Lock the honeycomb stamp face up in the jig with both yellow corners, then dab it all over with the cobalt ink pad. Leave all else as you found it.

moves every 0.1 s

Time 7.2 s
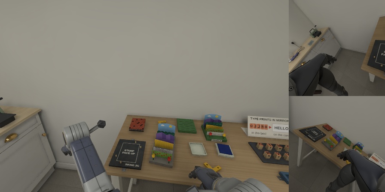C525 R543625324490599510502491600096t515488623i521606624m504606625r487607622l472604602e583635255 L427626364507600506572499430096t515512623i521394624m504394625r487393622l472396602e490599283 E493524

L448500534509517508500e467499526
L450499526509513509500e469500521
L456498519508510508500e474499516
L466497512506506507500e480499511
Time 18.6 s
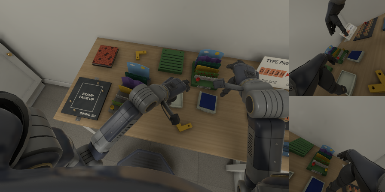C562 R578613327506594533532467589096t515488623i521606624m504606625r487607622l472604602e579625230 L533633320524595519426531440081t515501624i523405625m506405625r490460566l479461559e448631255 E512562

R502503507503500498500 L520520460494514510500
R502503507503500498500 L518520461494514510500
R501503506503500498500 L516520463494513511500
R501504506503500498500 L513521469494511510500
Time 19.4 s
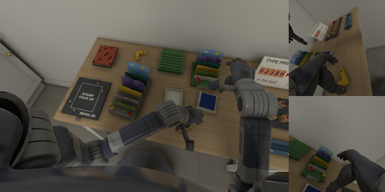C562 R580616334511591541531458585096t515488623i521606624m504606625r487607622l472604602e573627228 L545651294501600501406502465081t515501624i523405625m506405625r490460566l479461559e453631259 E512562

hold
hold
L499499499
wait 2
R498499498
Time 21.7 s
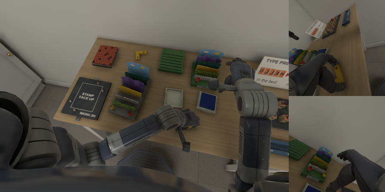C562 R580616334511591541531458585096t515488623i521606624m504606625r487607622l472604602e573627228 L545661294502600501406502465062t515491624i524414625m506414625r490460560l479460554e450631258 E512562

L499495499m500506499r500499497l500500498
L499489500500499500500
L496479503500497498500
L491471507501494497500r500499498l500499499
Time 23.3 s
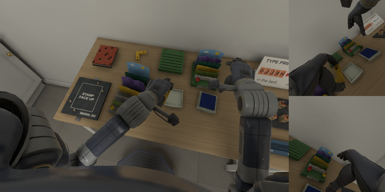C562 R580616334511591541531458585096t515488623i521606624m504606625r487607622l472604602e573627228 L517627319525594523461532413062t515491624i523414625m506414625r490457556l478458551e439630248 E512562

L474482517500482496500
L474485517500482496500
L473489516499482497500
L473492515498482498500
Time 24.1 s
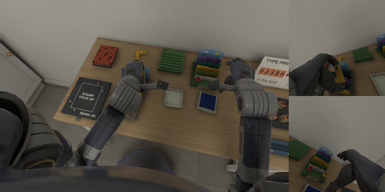C562 R580616334511591541531458585096t515488623i521606624m504606625r487607622l472604602e573627228 L493618334519593533517530406062t515491624i523414625m506414625r490457556l478458551e444630251 E512562

L471498513498482498500
L472498513497482498500
L472499513497482498500
L472500512496482499500
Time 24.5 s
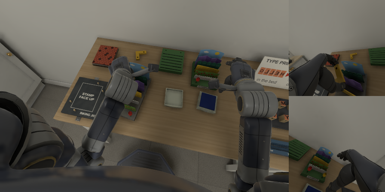C562 R580616334511591541531458585096t515488623i521606624m504606625r487607622l472604602e573627228 L480618340513593534544525414062t515491624i523414625m506414625r490457556l478458551e449631256 E512562

L472501511496482499500
L472501511495482499500e518499515
L472501510494482499500
L473501509494483499500
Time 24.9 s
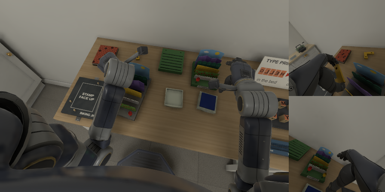C562 R580616334511591541531458585096t515488623i521606624m504606625r487607622l472604602e574627228 L469618345507595529564518425062t515491624i523414625m506414625r490457556l478458551e456630263 E512562

L472502509493482500500
L472504509493483500500
L472510509493483500500
L473518508492483499500
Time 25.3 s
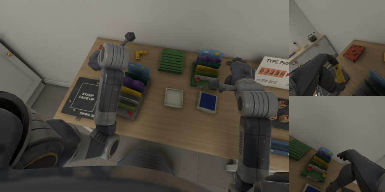C562 R580616334511591541531458585096t515488623i521606624m504606625r487607622l472604602e573627228 L455621349500598519584510446062t515491624i523414625m506414625r490457556l478458551e462628271 E512562

L474530507492483499500
L474540506492484500500
L475545505493485500500
L477545505493486500500
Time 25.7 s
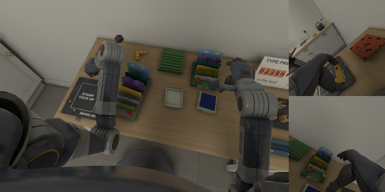C562 R580616334511591541531458585096t515488623i521606624m504606625r487607622l472604602e573627227 L444638352498600506595503468062t515491624i523414625m506414625r490457556l478458551e462628273 E512562

L483540504495489500500
L491531502498494500500
L496520499499497500500
L498511499
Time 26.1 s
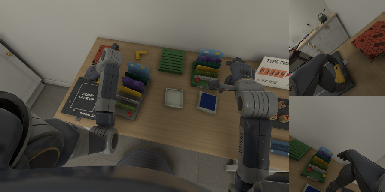C562 R580616333511591541531458585096t515488623i521606624m504606625r487607622l472604602e574627227 L439652353498600500598502479062t515491624i523414625m506414625r490457556l478458551e461628272 E512562

L499505499
L500501499
hold
hold
hold
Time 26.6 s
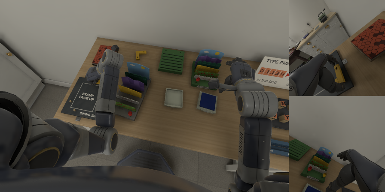C562 R580616334511591541531458585096t515488623i521606624m504606625r487607622l472604602e573627227 L439654353498600500598502479062t515491624i523414625m506414625r490457556l478458551e461628272 E512562

hold
L500499499
hold
L500499500
hold
L500499499
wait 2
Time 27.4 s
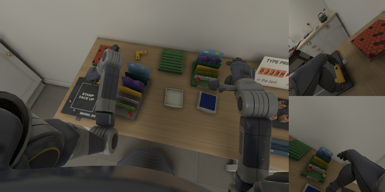C562 R580616334511591541531458585096t515488623i521606624m504606625r487607622l472604602e573627227 L439654353498600500598502479062t515491624i523414625m506414625r490457556l478458551e461628272 E512562

L499500498499500501500
L499502498
L500503499499500500500
L500504499
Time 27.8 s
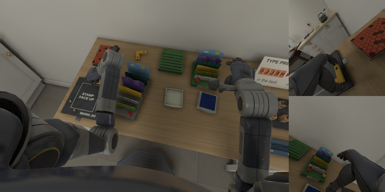C562 R580616334511591541531458585096t515488623i521606624m504606625r487607622l472604602e573627228 L439655353497600499598502479062t515491624i523414625m506414625r490457556l478458551e461628272 E512562

L499504499
L499504499
L500504499
L500504499
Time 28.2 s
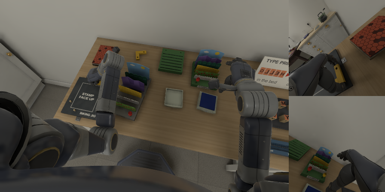C562 R580616334511591541531458585096t515488623i521606624m504606625r487607622l472604602e573627227 L439657353497600499598502479062t516492624i523414625m506414625r490457556l478458551e461628272 E512562

L500503499
L499502499
hold
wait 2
L500499499t500493500i500503500m500503500
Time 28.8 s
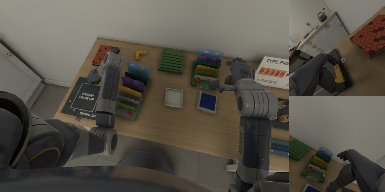C562 R580616334511591541531458585096t515488623i521606624m504606625r487607622l472604602e573627228 L439658353497600499598502479063t516492624i523414625m506414625r490457556l478458551e460628272 E512562

Lt499500500i500501500m500501500
L500498499t500502500i500498500m500499500
L500497499t500502500i500497500m500497500
L500494499t500503500i500496500m500496500
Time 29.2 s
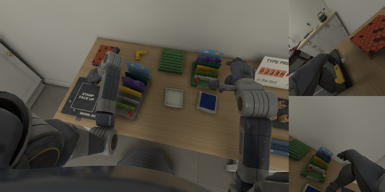C562 R580616334511591541531458585096t515488623i521606624m504606625r487607622l472604602e573627227 L439657353497600499598502479068t516494624i524412625m506412625r490457556l478458551e461628272 E512562

L500489500t500507500i500494500m500493500r500501502l500501501
L501479502502501500500m500495500r501504504l501502505
L503470504505503500500r500501505l500501504
L507470508508507500500t499502500i500498500m500498500r500501503l501502504
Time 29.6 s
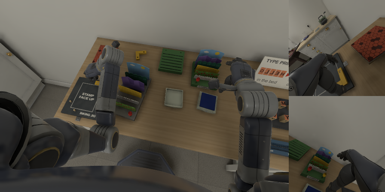C562 R580616334511591541531458585096t515488623i521606624m504606625r487607622l472604602e573627227 L440648354497600502597503477079t516500624i524406626m506406625r490460560l478460554e461628274 E512562

L511474512511511501500m500499500r500499504l501501504
L512477515513512501500l501501504
L512478516513512501500r500499503
L513478516513512502500r500500502
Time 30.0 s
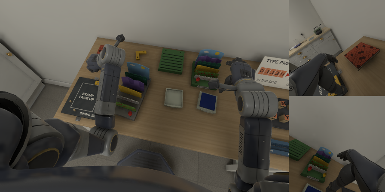C562 R580616334511591541531458585096t515488623i521606624m504606625r487607622l472604602e573627228 L445636363498597523591512460081t515502624i524405626m506405625r490459564l479461559e461628272 E512562

L514477516512513502500l500500501
L515476518511513502500r500501501
L516475519511514502500r500501501
L518474521509515503500
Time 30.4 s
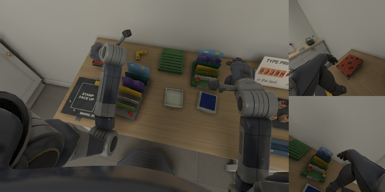C562 R580616334511591541531458585096t515488623i521606624m504606625r487607622l472604602e573627228 L452627371501593537582521446081t515502624i524405626m506405625r490459565l479461560e460628272 E512562

L519475523507515504500
L521481524504516504500
L522490525502516505500
L523504525501516506500
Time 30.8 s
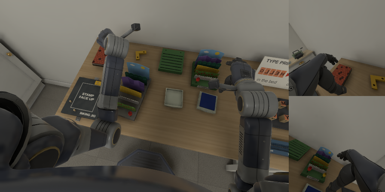C562 R580616334511591541531458585096t515488623i521606624m504606625r487607622l472604602e573627227 L463619384504590543562531428081t515502624i524405626m506405625r490460566l479461560e463626278 E512562

L523515524500516505500
L522521523497516505500
L521524522493515506500
L520525521491514506500
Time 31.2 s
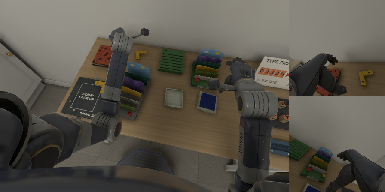C562 R580616334511591541531458585096t515488623i521606624m504606625r487607622l472604602e573627227 L473629394505594534540530413081t515502624i524405626m506405625r490460566l479461560e464624283 E512562

L519525520490513505500
L519524519489512504500
L518522517488512504500
L518522516488512504500
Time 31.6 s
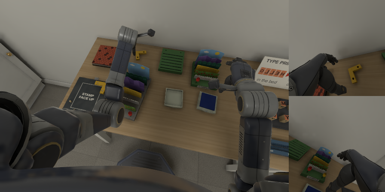C562 R580616333511591541531458585096t515488623i521606624m504606625r487607622l472604602e573627227 L481640402504599516521515403081t515501624i524405626m506405625r490460566l479461560e466618294 E512562

L516522516489511504500
L514523513490509503500
L511523509492506502500
L505517504496503501500
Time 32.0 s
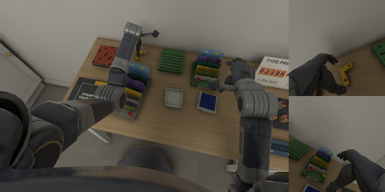C562 R580616333511591541531458585096t515488623i521606624m504606625r487607622l472604602e573627227 L487650407500600501508501400081t515501624i524405626m506405625r490460566l479461560e468609304 E512562

L501509500
L499504498
hold
hold
hold
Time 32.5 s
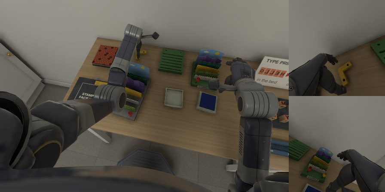C562 R580616333511591541531458585096t515488623i521606624m504606625r487607622l472604602e573627227 L487652407500600502508501400081t515501624i524405626m506405625r490460566l479461560e468609304 E512562

L500508500
L499516499
L499517499
L499513499t500496500i500503500m500504500
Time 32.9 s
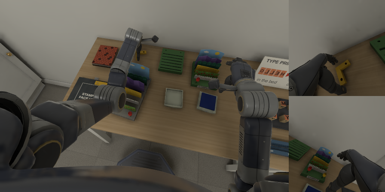C562 R580616333511591541531458585096t515488623i521606624m504606625r487607622l472604602e573627227 L487657407500600501508501400081t515501624i524405626m506405625r490460566l479461560e468610304 E512562

L499509499t500488500i500511500m500512500
L499506499t500488500i500511500m500512500
L500502499t500499500i500499500m500501500
Lt500496500i500499500m500501500r500500499l500500499
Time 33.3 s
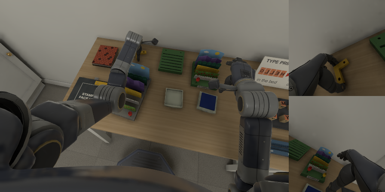C562 R580616333511591541531458585096t515488623i521606624m504606625r487607622l472604602e573627227 L487660407500600502508502400065t515494624i524413626m506414626r490460566l479461560e467610304 E512562

L500500498500501501500t501490500i500503500m500504499r500500497l501500497
L499500499t501487500i500507500m500506499
L499500499500500500500m500507499r500500497l501499497
Lt500487499i499507500m500508499r500500497l501500497
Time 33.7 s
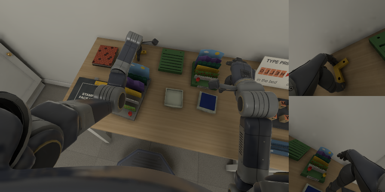C562 R580616333511591541531458585096t515488623i521606624m504606625r487607622l472604602e573627227 L487661407500600502508502400063t515491625i524414626m506414625r490460562l479461556e467610304 E512562

Lr500500497l500500498
Lr500500497l500500498
Li500506500r500500497l500500498
hold
Lr499499498l500499498
hold
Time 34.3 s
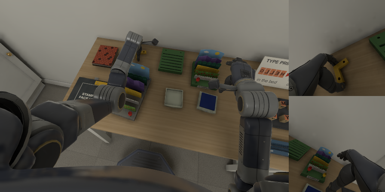C562 R580616333511591541531458585096t515488623i521606624m504606625r487607622l472604602e573627227 L487661407500600502508502400063t515492624i524414626m506414625r490459557l479460552e467610304 E512562

hold
L499495499r500498499l500499499
L498489498
L495477496502499499500
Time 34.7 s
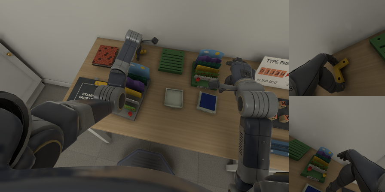C562 R580616333511591541531458585096t515488623i521606624m504606625r487607622l472604602e573627227 L486657407500600502508502400063t515492624i524414626m506414625r490458556l478459551e467610304 E512562

L491468492504497499500
L481463485507494498500
L471463479510491497500
L465468474512489497500
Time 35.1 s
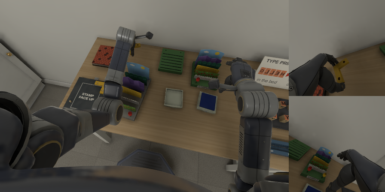C562 R580616333511591541531458585096t515488623i521606624m504606625r487607622l472604602e573627227 L479643402502599512517512402063t515492624i524414626m507414625r490458556l478459551e465617295 E512562

L462474472513488497500
L461483469513487496500
L460491467512486496500
L460497466511486497500
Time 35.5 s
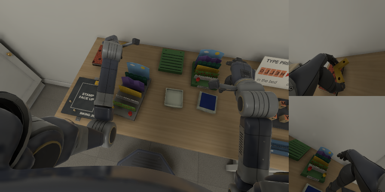C562 R580616333511591541531458585096t515488623i521606624m504606625r487607622l472604602e573627227 L460635387503594534539531413063t515492624i524414626m507414625r490457556l478459551e459627278 E512562

L460502464509485497500
L461505462506485497500
L462506462504485497500
L463507461502485498500
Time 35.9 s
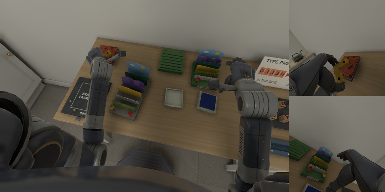C562 R580616334511591541531458585096t515488623i521606624m504606625r487607622l472604602e574627228 L443637371498590543559536427063t515492624i524414626m507414625r490457556l478459551e452631259 E512562

L465507460499485498500
L466507460498485497500
L467507459497485497500
L469507459495484498500
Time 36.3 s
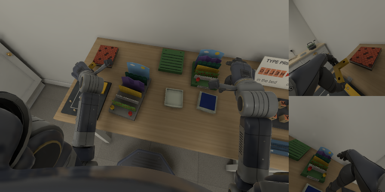C562 R580616334511591541531458585096t515488623i521606624m504606625r487607622l472604602e574627228 L428640353492592539575531442063t515492624i524414626m507414625r490457556l478459551e447630245 E512562

L471506460492484497500
L473506462489485496500
L475506463488486496500
L478507464488487495500
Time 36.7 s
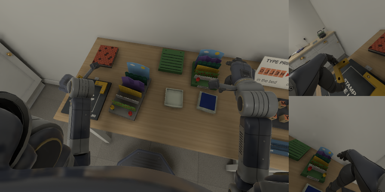C562 R580616334511591541531458585096t515488623i521606624m504606625r487607622l472604602e574627228 L416643335491597522588518457063t515492624i524414626m507414625r490457556l478459551e446629240 E512562

L479507465488486495500
L480507465489486495500
L481509466490487494500
L485515472491490495500
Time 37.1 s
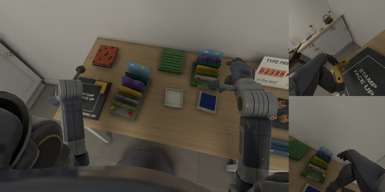C562 R580616334511591541531458585096t515488623i521606624m504606625r487607622l472604602e574627228 L409647321496600507596506472063t515491624i524414626m507414625r490457556l478459551e447629239 E512562

L490519481493493497500
L495516490497496499500
L498510496
L500505499500500500500
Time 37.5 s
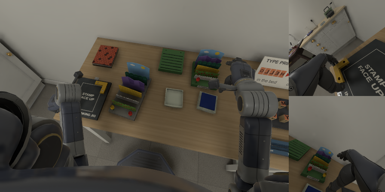C562 R580616334511591541531458585096t515488623i521606624m504606625r487607622l472604602e574627228 L406654316498600501598502479063t515491624i524414626m507414625r490457556l478459551e448628236 E512562

L500501500
hold
hold
hold
L501500498
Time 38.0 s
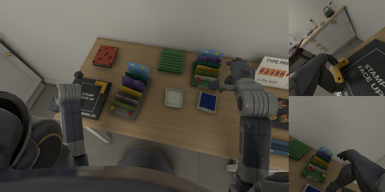C562 R580616334511591541531458585096t515488623i521606624m504606625r487607622l472604602e574627228 L406654316498600500598502479063t515491624i524414626m507414625r490457556l478459551e448628237 E512562

L502500498
L502501498
L501502499
L500504499
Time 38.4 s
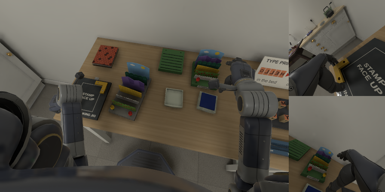C562 R580616334511591541531458585096t515488623i521606624m504606625r487607622l472604602e574627228 L407655316498600500598502479063t515491624i524414626m507414625r490457556l478459551e447628236 E512562

L499505499
L499504499
L500504499
L500504499
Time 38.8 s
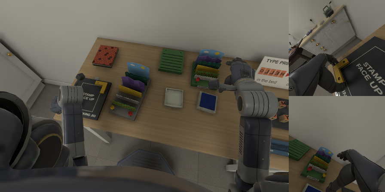C562 R580616334511591541531458585096t515488623i521606624m504606625r487607622l472604602e574627228 L407657316498600500598502479063t515492624i524414626m507414625r490457556l478459551e447628235 E512562

L500503499
hold
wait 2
Lt500494500i500503500m500504500
L500498499t500501500i500501500m500501500
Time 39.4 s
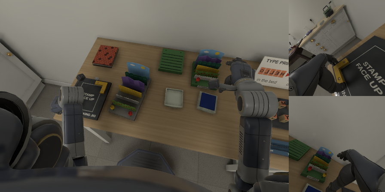C562 R580616334511591541531458585096t515488623i521606624m504606625r487607622l472604602e574627228 L407657316498600500598502479063t515492624i524414626m507414625r490457556l478459551e447628234 E512562

Lt500501500i500498500m500498500
L500497499t500502500i500497500m500497500
L500494499t500503500i500496500m500496500
L500489500500500501500t500507500i500494500m500494500r500501502l500501501
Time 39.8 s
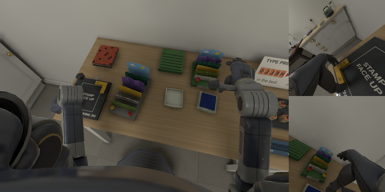C562 R580616334511591541531458585096t515488623i521606624m504606625r487607622l472604602e574627228 L407655316498600500598502479070t515495624i524410626m507410625r490458556l478459551e447628235 E512562

L500481505502500501500i500496500r500501504l501503503
L502475512505500502500l501501505
L505475523510500504500t500501500r500501506l500500504
L508479534514500506500l500501503
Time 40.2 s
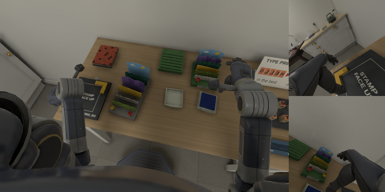C562 R580616334511591541531458585096t515488623i521606624m504606625r487607622l472604602e574627228 L408645324493599511597509479079t515500624i524407626m507406625r490459562l478461556e448629240 E512562

L510483539516499506500r500501505l500500502
L510485541516499505500r500500502l501500502
L512487542515500503500r500500502
L513489543513500502500i500499500l500500502
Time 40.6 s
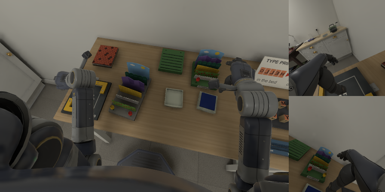C562 R580616334511591541531458585096t515488623i521606624m504606625r487607622l472604602e574627228 L413639344487593533597520484079t515500624i524407626m507406625r490460566l479461558e449630250 E512562

L514492544509500500500
L515494544506501498500l500500501
L516496544504501497500e515496540
L517497544502500497500
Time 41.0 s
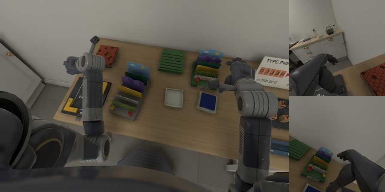C562 R580616334511591541531458585096t515488623i521606624m504606625r487607622l472604602e574627228 L420637365489591541597518485079t515500624i524406626m507406625r490460566l478461559e454630266 E512562

L519499544499500497500
L519501544496501496500
L519504544493501495500
L521506544491500495500
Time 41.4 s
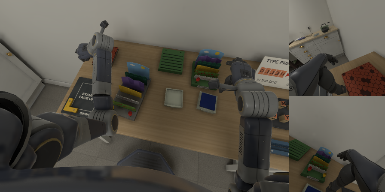C562 R580616334511591541531458585096t515488623i521606624m504606625r487607622l472604602e574627228 L428638383495594535598512483079t515500624i524406626m507406625r490460566l479461559e460623286 E512562

L522507543490500496500
L522510540490500497500
L518514531491501497500
L512516520494501498500
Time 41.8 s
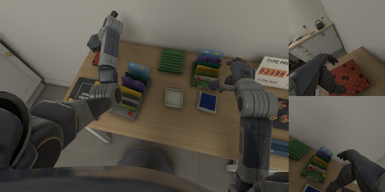C562 R580616333511591541531458585096t515488623i521606624m504606625r487607622l472604602e573627227 L438644401500598519598503482079t515500624i524406626m507406625r490460566l479461559e464609306 E512562

L506514509497500499500
L501509502
L499504499
hold
